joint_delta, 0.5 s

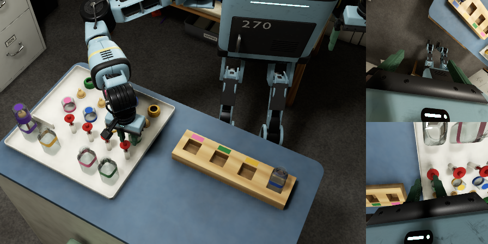R joints 86 67 -77 98 80 -83 42, 465 -420 906, 0 -1 -100, -21 -98 1, 32. L joints 132 53 -71 134 127 -105 89, 273 207 1197, 0 0 -100, 0 -100 0, 110. Torso joints 470. Base. Camera 1187 -163 2019, -59 -7 -81, -12 99 0

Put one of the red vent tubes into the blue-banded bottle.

R495514503491503506475500 L500499500500500500500500
